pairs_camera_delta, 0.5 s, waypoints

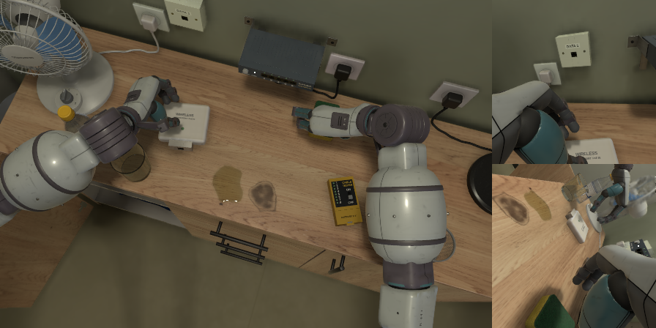R 194 -104 1038, 7 -16 98, -99 -15 5, 95, tips 21 0 153, 30 115 155, 6 116 154. L -179 -133 1026, 37 17 92, 17 96 -24, 40, tips 21 -28 153, 30 -88 154, 5 -88 154. Camera 1845, 0 -31 -95

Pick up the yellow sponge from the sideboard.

R: position x=+11 y=-12 z=+59 rotation rx=+0.0 ry=-0.1 rz=+0.1 grip=-1 thumb thumb_x=+0 thumb_y=+0 thumb_z=+0 index index_x=+0 index_y=+0 index_z=+0 middle middle_x=+0 middle_y=-1 middle_z=+0 | L: position x=+0 y=+0 z=+0 grip=+1 thumb thumb_x=+0 thumb_y=+0 thumb_z=+0 index index_x=+1 index_y=-1 index_z=+0 middle middle_x=+0 middle_y=+0 middle_z=+0
